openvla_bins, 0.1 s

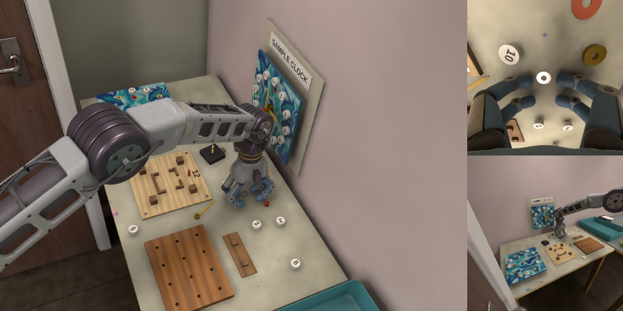R 37 117 1160, -2 76 64, 92 -24 32, 32, tips 18 -24 131, 18 24 131, -18 24 131, -18 -23 131. Base. Camera 1723, 7 -68 -73

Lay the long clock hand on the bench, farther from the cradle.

127 126 124 126 129 131 59 128 130 128 128 127 128 128 127 128 128 129 128 128 128 128
